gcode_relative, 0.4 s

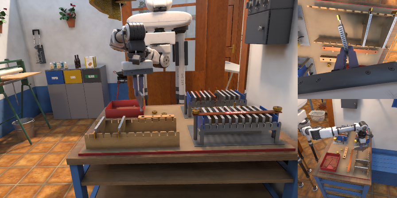R 842 -90 199, 1 0 -100, 33 -95 1, 8. Base. Camera 1578 -3 391, -96 -6 -29, -5 100 -5

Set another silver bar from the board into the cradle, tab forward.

G91 G1 X-50.3 Y74.9 Z16.0 A-0.4 B0.2 C33.5 S0.0
